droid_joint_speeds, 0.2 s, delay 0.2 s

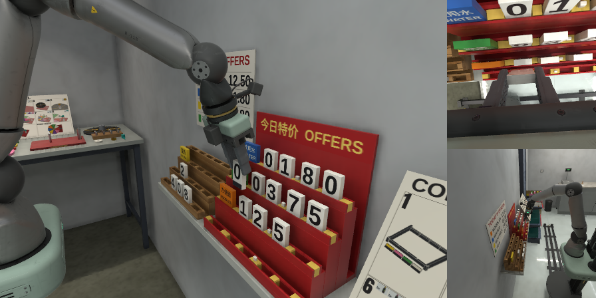R joints 5 14 -30 107 25 47 -49, 501 -231 208, 34 1 -94, 1 -100 0, 35. Torso joints 504. Base. Camera 184 -683 408, 50 82 -28, 85 -52 0

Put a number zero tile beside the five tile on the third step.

[0.37, 0.50, -0.17, -0.64, 0.37, 0.39, -0.48, 0.76, 0.001, 0.000, 0.000, 0.00]
